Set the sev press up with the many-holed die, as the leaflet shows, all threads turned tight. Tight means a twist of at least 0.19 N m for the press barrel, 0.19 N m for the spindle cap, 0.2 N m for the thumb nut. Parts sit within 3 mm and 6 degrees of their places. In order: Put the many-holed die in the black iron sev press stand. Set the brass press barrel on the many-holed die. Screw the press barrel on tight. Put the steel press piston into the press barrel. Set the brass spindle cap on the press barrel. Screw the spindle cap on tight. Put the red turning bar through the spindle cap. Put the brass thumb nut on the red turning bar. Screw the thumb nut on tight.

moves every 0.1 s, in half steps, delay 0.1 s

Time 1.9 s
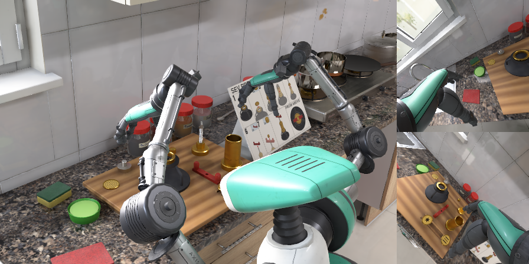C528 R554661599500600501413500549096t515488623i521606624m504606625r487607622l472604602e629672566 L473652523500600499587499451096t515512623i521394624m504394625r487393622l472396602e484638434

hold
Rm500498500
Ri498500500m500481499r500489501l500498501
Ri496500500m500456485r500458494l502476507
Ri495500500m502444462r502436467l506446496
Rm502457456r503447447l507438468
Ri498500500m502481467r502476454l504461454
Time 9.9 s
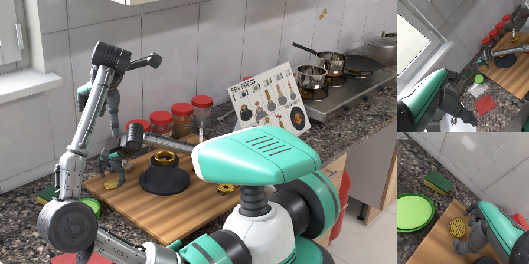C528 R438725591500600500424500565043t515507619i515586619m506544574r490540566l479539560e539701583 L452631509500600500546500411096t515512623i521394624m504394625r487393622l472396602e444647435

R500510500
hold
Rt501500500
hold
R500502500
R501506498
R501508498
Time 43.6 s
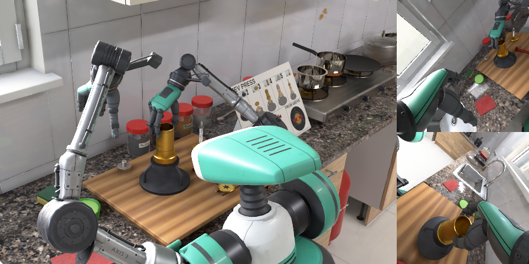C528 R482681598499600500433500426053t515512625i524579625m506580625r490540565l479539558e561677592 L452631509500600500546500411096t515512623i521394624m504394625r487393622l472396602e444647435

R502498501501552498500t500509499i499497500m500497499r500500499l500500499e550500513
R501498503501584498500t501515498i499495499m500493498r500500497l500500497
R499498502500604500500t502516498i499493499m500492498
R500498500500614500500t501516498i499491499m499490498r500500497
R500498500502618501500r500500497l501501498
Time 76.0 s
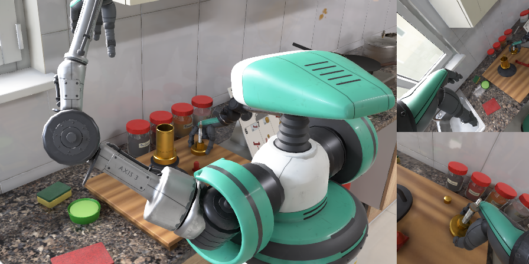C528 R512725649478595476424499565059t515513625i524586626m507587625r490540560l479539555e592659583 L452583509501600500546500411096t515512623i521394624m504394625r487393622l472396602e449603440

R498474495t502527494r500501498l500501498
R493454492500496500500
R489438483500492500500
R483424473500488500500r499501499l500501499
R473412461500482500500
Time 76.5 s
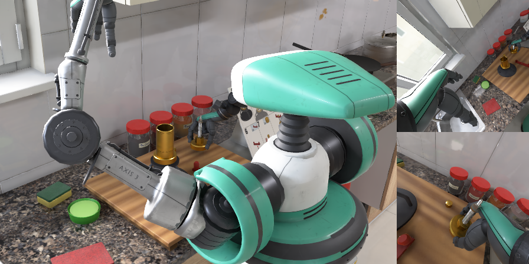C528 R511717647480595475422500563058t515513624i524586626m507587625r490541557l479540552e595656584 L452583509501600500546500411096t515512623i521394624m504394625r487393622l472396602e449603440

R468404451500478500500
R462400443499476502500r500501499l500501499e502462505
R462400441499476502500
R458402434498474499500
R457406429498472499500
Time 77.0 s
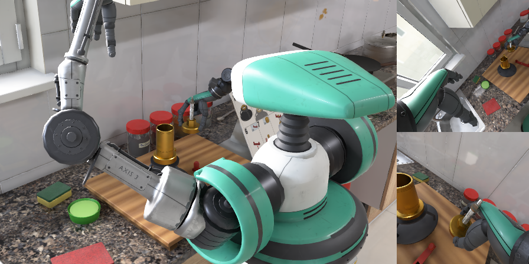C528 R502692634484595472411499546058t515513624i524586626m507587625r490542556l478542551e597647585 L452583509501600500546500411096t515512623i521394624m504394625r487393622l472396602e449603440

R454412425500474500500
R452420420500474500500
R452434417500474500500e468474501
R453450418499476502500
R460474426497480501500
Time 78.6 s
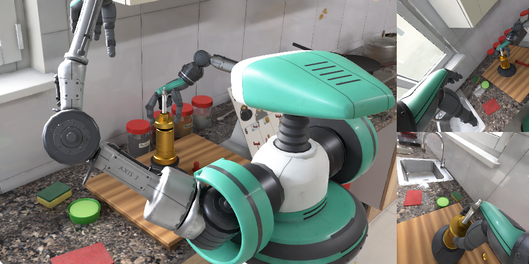C528 R482672599497595468401500510058t515513624i524585626m507587625r490543556l478542551e585641586 L452583509501600500546500411096t515512623i521394624m504394625r487393622l472396602e449603440

R505506498
R505506498
R503506499
R500508500
R500508500
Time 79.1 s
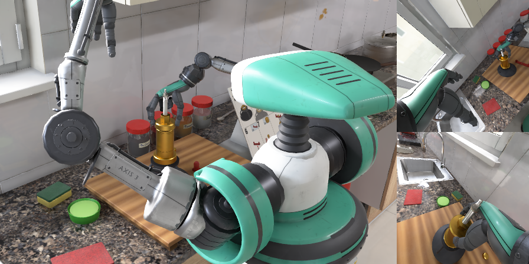C528 R483674599497595468401500510058t515513624i524585626m507587625r490543556l478542551e586642586 L452583509501600500546500411096t515512623i521394624m504394625r487393622l472396602e449603440

R500506500
R501502498
R501500498
R500500500
hold
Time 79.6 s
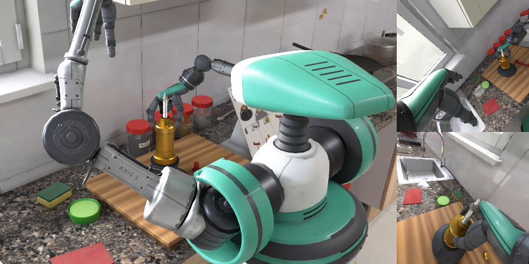C528 R482676599496595468401500510058t515512624i524585626m507586625r490543556l478542551e586643586 L452583509501600500546500411096t515512623i521394624m504394625r487393622l472396602e449603440

hold
R503500499500516500500
R503500499500536500500e533486502
R505500498501560498500
R506500497501578498500
R505500496500586500500
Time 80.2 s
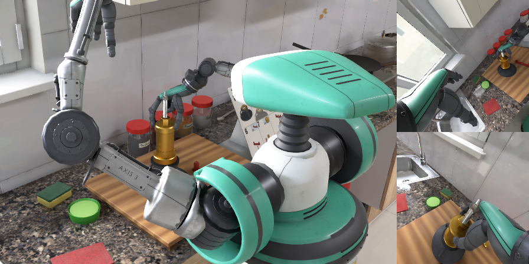C528 R482676599487595471409500542058t515512624i525585626m507586625r490543556l478542551e592640586 L452583509501600500546500411096t515512623i521394624m504394625r487393622l472396602e449603440

R506500494500586500500e504498500
R504500493501590498500i497486499m500485498
R502500492501598498500
R501500489500602500500
R500500491500600500500e409488492
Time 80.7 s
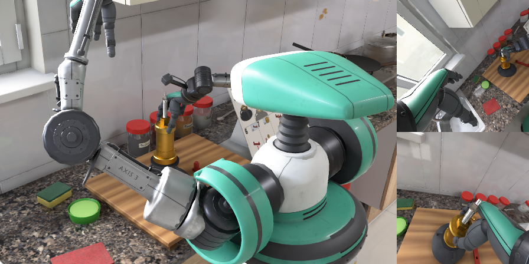C528 R482676598469595491472500596058t515513624i524586626m507587625r490543556l478542551e591638586 L452583509501600500546500411096t515512623i521394624m504394625r487393622l472396602e449603440

R500500491499588497500e407482486
R500500491500566496500e426484485
R501500494499542497500e454490489
R503498495499520497500
hold
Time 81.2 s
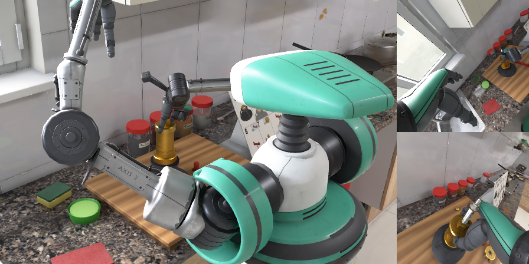C528 R482676598469595511532500595059t515513624i523586626m507587625r490543556l478542551e573635584 L452583509501600500546500411096t515512623i521394624m504394625r487393622l472396602e449603440

hold
hold
R501496498500500500500
hold
hold
hold
R501498498500500500500
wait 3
R502500496500502500500t501521497i499489499m500488498
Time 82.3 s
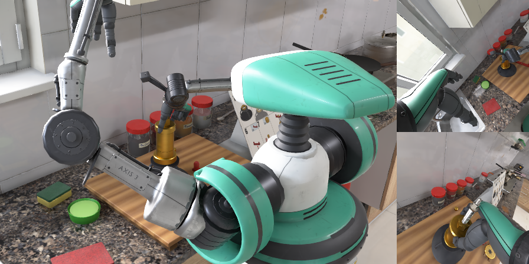C528 R482676598470595511533499594059t516513624i523586626m507587625r490543556l478542551e572635583 L452583509501600500546500411096t515512623i521394624m504394625r487393622l472396602e449603440

R502500496498500499500t500507500i500496500m500496500
R504498502498482499500t500499500i500501500m500501500
R503496511500456500500t500499500m500501500
R502498513499426502500t500499500i500502500m500502500
R501498510499406502500t499499500i500503500m500503500e595506513
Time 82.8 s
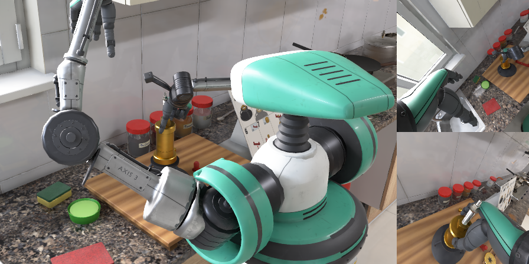C528 R482676599468595504512500599063t516509624i523587626m507588625r490543556l478542551e576635584 L452583509501600500546500411096t515512623i521394624m504394625r487393622l472396602e449603440

R502498508500398500500t499498500i500503500m500503500e587504506
R501500507500396500500t498499499i500501500m500501500
R499498506499418502500i500498500m500498500e538504500
R498498504498448504500i500497500
R497498501499466502500
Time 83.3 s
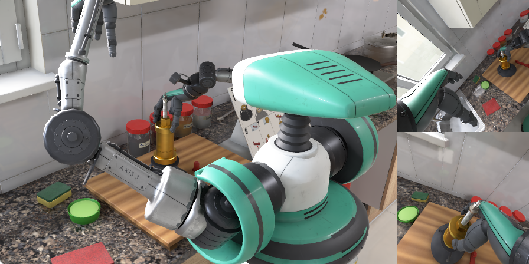C528 R482676599476595479435500576067t516507624i523588626m507589625r490543556l478542551e594637586 L452583509501600500546500411096t515512623i521394624m504394625r487393622l472396602e449603440

R497498501499470502500t500501500
R502500501500512500500 L500502500
R503500499t500502501
hold
hold
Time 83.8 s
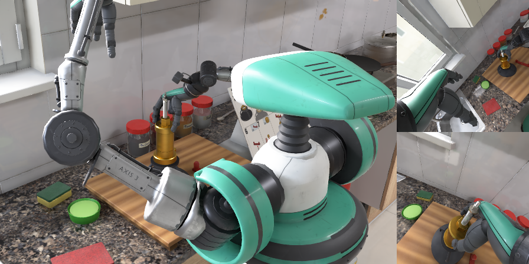C528 R482676599477595478432500573066t516507624i523587626m507588625r490543556l478542551e595637586 L452584509501600500546500411096t515512623i521394624m504394625r487393622l472396602e449604440

hold
R500500500500502500500t500502500
hold
R500500500500486500500
R497500501499464502500
R496500503499440502500
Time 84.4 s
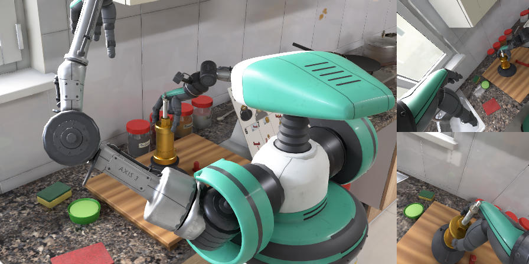C528 R482676599479595476427501568065t516507624i523587626m507588625r490543556l478542551e595638586 L452584509501600500546500411096t515512623i521394624m504394625r487393622l472396602e449604440

R495500502500422500500t500502499
R496500500500414500500
R496500500499416502500t499501500i500498500m499497500r500498510l501497509
R496498498499432502500t499500501i500496500m499495500
R496498498499456502500
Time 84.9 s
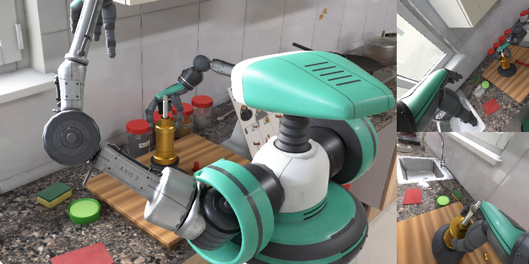C528 R481676599499595468400500505064t516507624i523586626m506587625r490541561l479540555e585642586 L452584509501600500546500411096t515512623i521394624m504394625r487393622l472396602e449604440

R498498499500494500500t499501500i500496500m500495500e494494499 L501498498
R502500501500532500500t499505500i500500499m500499500
R505500503500564500500t499512500i500498500m500497500r500500498l500500498
R506498501500584500500t501517499i500495500m500495499r500500497
R505498498500588500500t502517499i500493500m500493499l501500497
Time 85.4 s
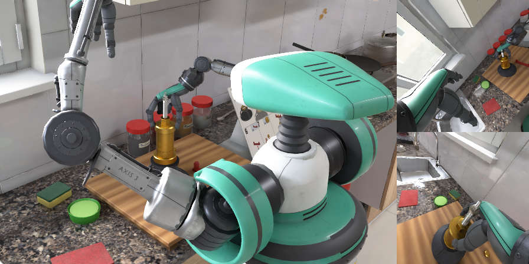C528 R482676599492595469403501525061t515508624i524583625m506584625r490541565l479539559e587642586 L452584509501600500546500411096t515512623i521394624m504394625r487393622l472396602e449604440

R504498497500588500500t502517498i499491499m500490498r500500497l501501497
R503498499500590500500t502516499r500500497
R504498497500594500500l501500498
R502498496500600500500r500500497l500500498
R502498496501604498500
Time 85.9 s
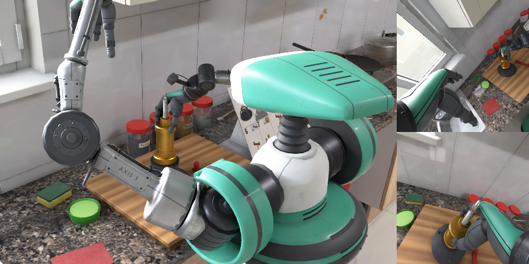C528 R482676599471594485454500589059t516509624i524582625m506583625r490541561l479540555e594637586 L452584509501600500546500411096t515512623i521394624m504394625r487393622l472396602e449604440

R501498494501606498500r500501497l500500498e409486492
R500498496501590498500
R500498496501566498500t502515499i499493500m500492499l500500498
R501498498501524498500t501507500i500497500m500497500l500501500
R502498501499482497500t501500500i500501500m500501500r500499501l500500501e519494503
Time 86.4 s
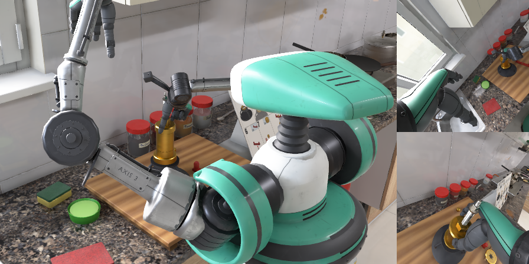C528 R482676599468594510528500596059t515509625i523582625m506583625r490541558l479540552e575635584 L452584509501600500546500411096t515512623i521394624m504394625r487393622l472396602e449604440

R501498503499442497500t500499500i500501500
R500498504498414499500t500498500i500502500m500502500
R500500504498400499500t499498500i500502500m500502500
R500500504500396500500t499497500i500503500m500503500e571512504
R498500504499398502500t500499500i500502500
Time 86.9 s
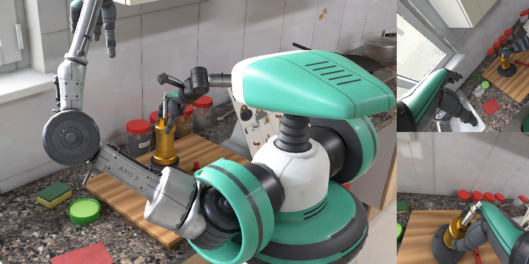C528 R482676599471595488463500593065t516506625i523585625m506586625r490540559l478540554e589636586 L452584509501600500546500411096t515512623i521394624m504394625r487393622l472396602e449603440

R498500504499406502500i500502500r500500503l500500502
R495496504499410502500t500501500r500500504l500500503
R495500502497410501500r500499504l500500503
R494500499497410501500t499501500r500500502l500500503
R495500497497416501500t499504500i500495500m500495500r500500504l501499503
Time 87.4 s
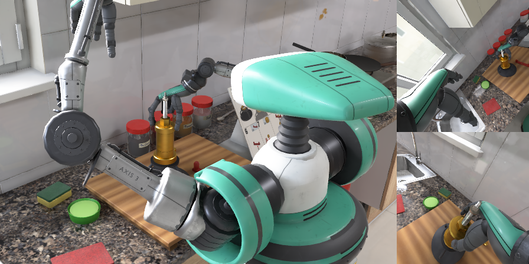C528 R482676599491595470405501532067t516505625i523587625m506588625r490540563l478540557e592640586 L452584509501600500546500411096t515512623i521394624m504394625r487393622l472396602e449604440

R497500496499432502500e438506494
R499500497499464502500t500504500i500495500m500495500
R500498500499508502500t500502500i500499500m500499500
R504500502500546500500t500508500i500498500m500497499r500500499l500501499
R506500501503572499500t500515499i500495500m500495499r500500497l500500497
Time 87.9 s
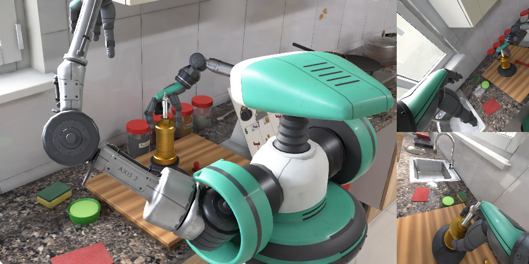C528 R481676599499594467400500503062t515506624i523582625m506584625r490540566l479539559e581642585 L452584509501600500546500411096t515512623i521394624m504394625r487393622l472396602e449604440

R506498501502586501500t501517499i500494500m500493499l501500497
R504498500500590500500t501517499i499491500m500491499r500500497l501500497
R503498499500588500500i499490499m500490498r500500497l501501497
R503498499500590500500
R504498497500596500500r500500497l500500498
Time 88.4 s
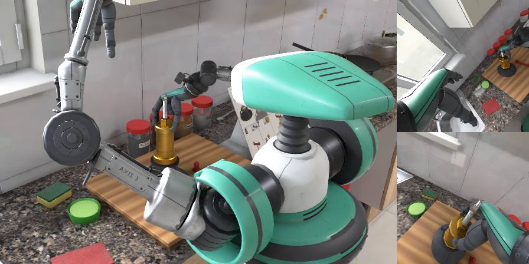C528 R482676599477595478431500572059t515509625i524582626m506584625r491540562l479540555e595638586 L452584509501600500546500411096t515512623i521394624m504394625r487393622l472396602e449604440

R504498497500602500500i499491499r500500497l500500498
R503498495500606500500e423482495
R503498495501602498500
R500498496501580498500t502517498r499501498l500501499
R502498496501550498500t501512499i499494499m500494499r500501499
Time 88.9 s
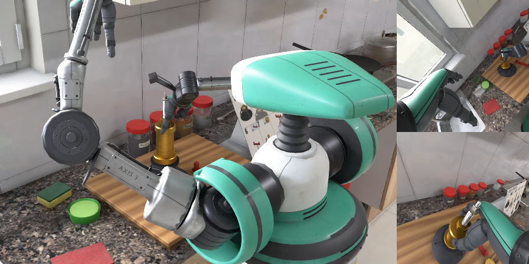C528 R482676599468594505515500599059t515509625i524582625m506583625r491540558l479540552e580635585 L452584509501600500546500411096t515512623i521394624m504394625r487393622l472396602e449603440

R503498499501508498500t500504500i500498500m500498500r500500501l501500500
R502498501501466498500t500499500i500501500m500501500l500499501
R501498503498428499500t500499500i500502500m500502500r500499501e569498512
R500498504498406499500t500498500i500502500m500502500
R500498504500396500500t500498500i500502500m500503500
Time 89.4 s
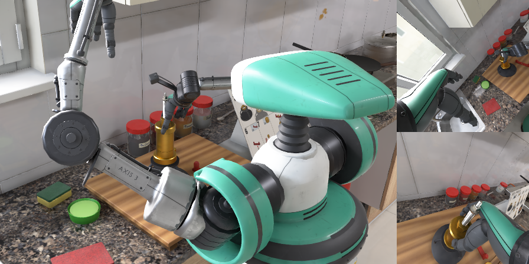C528 R482676599468595497493500600063t516506624i524584625m506585625r491540559l479540553e582635585 L452584509501600500546500411096t515512623i521394624m504394625r487393622l472396602e449603440

R498500504499396502500t499498500i500502500
R498500504499402502500t499500500i500503500r500500501
R496500503499408502500i500503500r500500502l501500502
R495498502499412502500i500502500r500500503l500500502
R496498500497410501500r500500503l500500504
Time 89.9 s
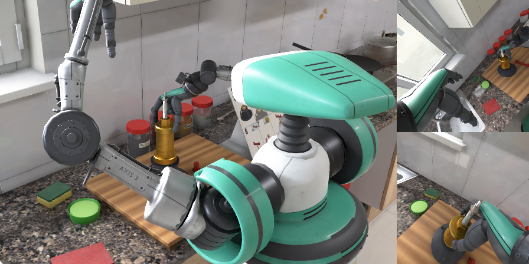C528 R482676599483595474417501556067t515505624i524587625m506587625r491539560l479539554e594639586 L452584509501600500546500411096t515512623i521394624m504394625r487393622l472396602e449603440

R496500500497410501500t500502500i500498500m500498500r499501506l500500505e437518498
R495500497498422504500t500505500i500495500m500495500
R496500495498442504500
R499500497500482500500t499500500i500495500m500495500r500500501
R502498501500522500500t499504500i500499500m500499500
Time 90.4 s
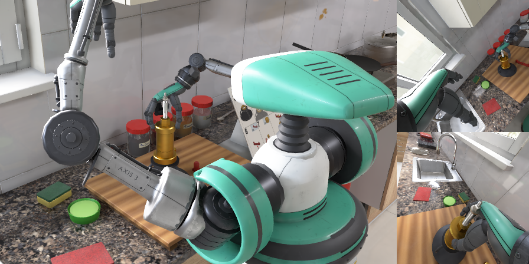C528 R481676598502594467400500493062t516507624i524583625m506584625r490540566l479539559e581643585 L452584509501600500546500411096t515512623i521394624m504394625r487393622l472396602e449603440

R505498503500558500500t500512500i499497500m500497499r500500497l500500498e560486507
R505500503501580498500t502518499i499495500m500494499
R506500501502588501500i499494500m500493499r500500497l501500497
R504498500502590501500t501517499i499492500m500491499r500500497
R503498499500588500500i499491499m500490498r500500497l501501498
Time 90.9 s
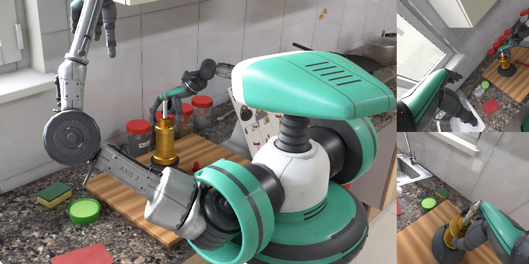C528 R482676599483595473415500552059t516510624i524583626m506584625r490540563l479539557e593640586 L452583509501600500546500411096t515512623i521394624m504394625r487393622l472396602e449604440

R503500499500592500500r500500497l500500498
R504500497500600500500r500500497l500500498
R504498497500604500500
R502498496500606500500r500501497l500501498e411488493
R502498496501594498500
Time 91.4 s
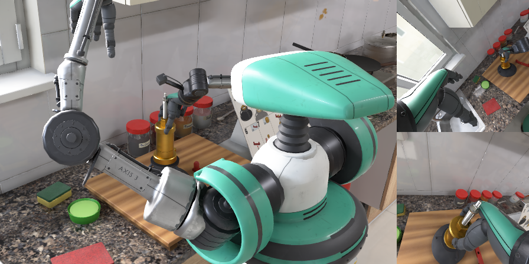C528 R482677599468595495488501599059t516509625i524582625m507583625r490540559l479540554e588636586 L452584509501600500546500411096t515512623i521394624m504394625r487393622l472396602e449603440

R502498496501570498500
R502498496501544498500r500501498l500501498
hold
R503498499500504500500
Rr499502499
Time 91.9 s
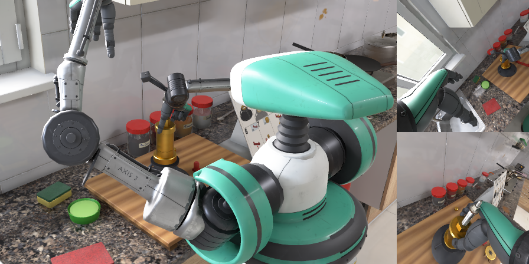C528 R482677599469595511533500594059t516509625i524582625m506583625r490541556l478541551e572635584 L452584509501600500546500411096t515512623i521394624m504394625r487393622l472396602e449604440

hold
R501498498501502498500t500509500i500496500m500496500r500501500
R501498498500504500500t500499500i500499500m500499500r501499500e496490498
R503498499500492500500i500501500m500501500
R502498501500470500500t500498500i500502500m500502500r500499500
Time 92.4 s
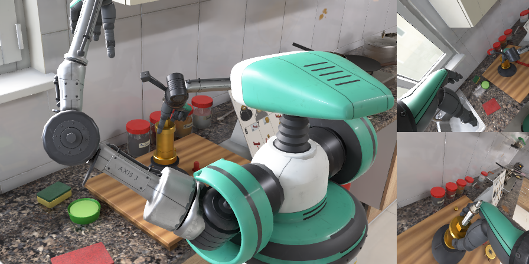C528 R482677599469595511534500594061t516507625i524583625m506584625r490542556l478542551e572634583 L452584509501600500546500411096t515512623i521394624m504394625r487393622l472396602e449604440

R501498503500440500500t500498500i500502500m500502500
R502498505500414500500i500502500m500502500
R502498505500400500500t500498500i500502500m500502500e590512510
R500500504500396500500t499500500i500503500r500498502l500499503
R498498504499398502500r500499506
